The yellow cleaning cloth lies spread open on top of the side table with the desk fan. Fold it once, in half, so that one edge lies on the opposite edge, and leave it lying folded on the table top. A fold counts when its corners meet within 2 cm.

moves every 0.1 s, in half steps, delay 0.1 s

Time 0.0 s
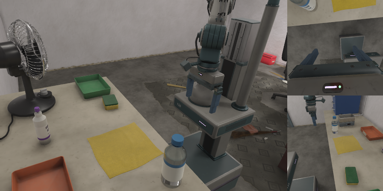C530 R553595404500600501451499587110e582518485

hold
R490502499
R472504493498500504500
R451508488496498506500
R439510487494498508500
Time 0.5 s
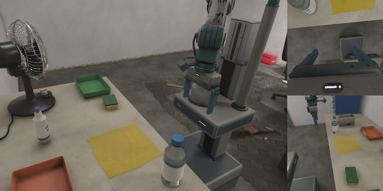C530 R548596403498600500451499587110e581519484

R427514484494498508500
R415514482493498510500
R409516479493496512500
R409516481493496512500
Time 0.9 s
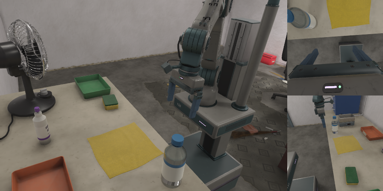C530 R531599399491599495449500586110e576521479

R417514480493498510500
R425512484493498510500
R439510485494498508500
R451508490496498506500
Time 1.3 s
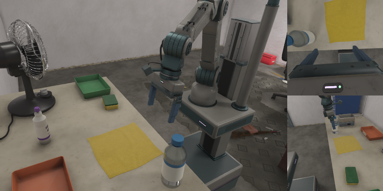C530 R515602396484598490447500585110e570524474

R470504494
R488502499498500502500
hold
R500498500
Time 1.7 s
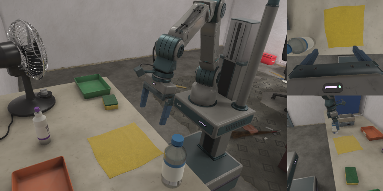C530 R511603395483598489447500585110e568524473

R500498500500500502460
R498508494502500500460
R497520484502500496460
R492534470504500494460
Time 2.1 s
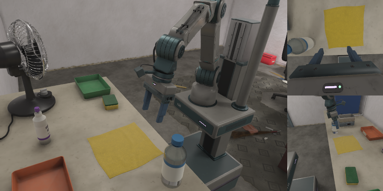C530 R511605393483598490447500585065e567526471

R490544462506500492463
R490554456505498490500
R488564453505498490500
R490570454507498490500
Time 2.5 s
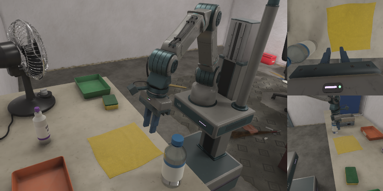C530 R508616385490599494446500584028e560534460

R494574460507500490500
R495570472505500490500
R495560482504500492500
R495546488504500494500
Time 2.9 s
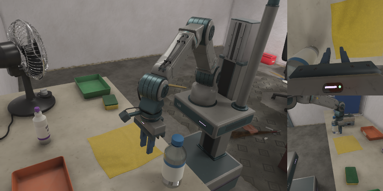C530 R507630378498600499446500584028e553544450

R499532490502498496500
R500518494
R500508498500500498500
hold
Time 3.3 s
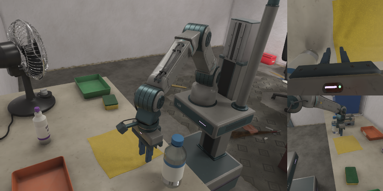C530 R507635377500600500446500584028e551548448

hold
hold
hold
R500510500
R500522498
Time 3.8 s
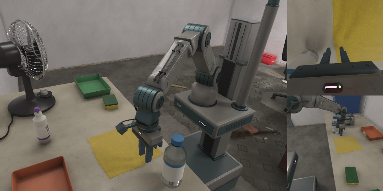C530 R507636377500600500446500584028e551548448

R500532498500502500500
R500532498
R500526500500502500500
R500518500
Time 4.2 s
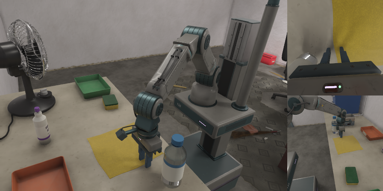C530 R507642376500600500447500585028e550550446

hold
hold
R498508502500500500493
R496506506500500500486
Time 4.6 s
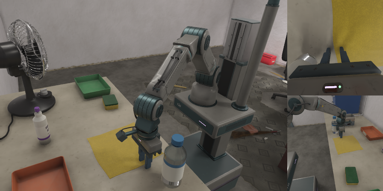C530 R507642377500600500447500585022e550550446

R496506506
R494506506500500500493
R494506508
R494506508
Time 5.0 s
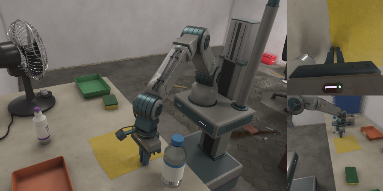C530 R506642377500600500447500585008e550549447

R494506508
R494506508
R494506508
hold
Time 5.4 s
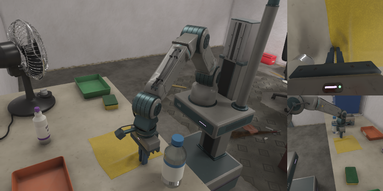C530 R505642379500600500447500585007e549549447

hold
hold
R493488512488500491500
R487472523473500483500
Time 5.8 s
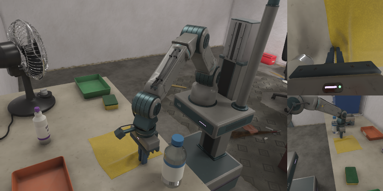C530 R505642379502600497447504585005e548548449

R480464531465500480495
R480474533467500480500
R478488535467500478500
R480494533471500481500
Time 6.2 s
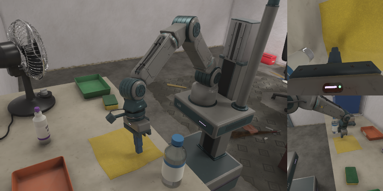C530 R501636386517595473450532580000e540542465

R489498521483500489500
hold
hold
hold
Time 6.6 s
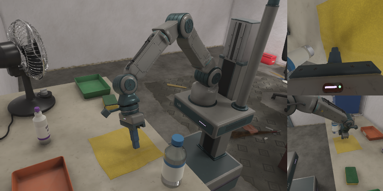C530 R499636389521592466452540578000e537541469

R502500498500500500528
R507500490506500504500
R513502477512500509500
R520504465521500513500
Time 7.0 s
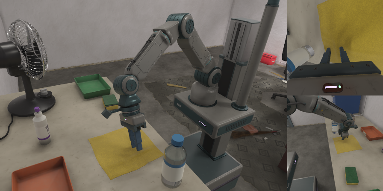C530 R501636386519594470450535579028e539542466

R524504459525500515500
R526506455527502517500
R526508457527502517500
R517520471525500515500
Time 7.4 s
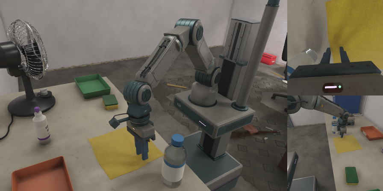C530 R506637377508599488448514584028e547546453

R507530488519500513500
R500528498512500509500
R500518502508500506500
hold
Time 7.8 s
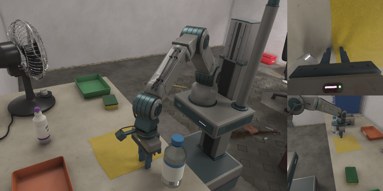C530 R507642376501600499448501585028e550550446

R498508502502500502500
hold
hold
R498506504500500498493
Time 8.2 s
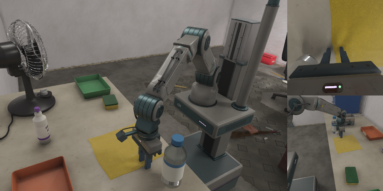C530 R507642376499600500447500585028e550550446

R496506506500500498486
R496506508
R496506506500500500493
R494506508500500500493
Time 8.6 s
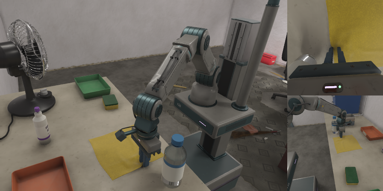C530 R506642377500600500448500585004e550550446

R494506506498500500495
R494506508
R494506508
hold
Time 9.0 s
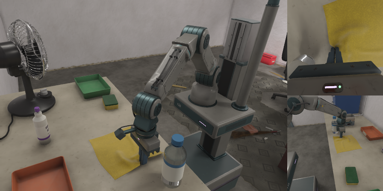C530 R505642378500600499448500585002e549549447

hold
R498506504
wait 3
R495488512488500491500
R487472523473500481500
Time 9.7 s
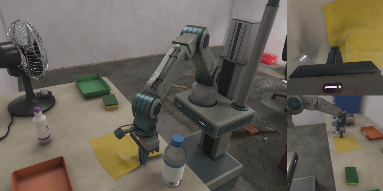C530 R505642378500600499448501585002e549548449

R482464531465500478500
R482472531465500478500
R480486533467500480500
R476494539467500480500
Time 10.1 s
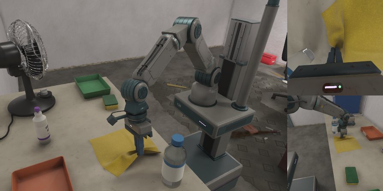C530 R502636385515596475450529582002e541542465

R476500541465500478500
R476500543465500478500
R474500543465498480500
R474500545467498480500
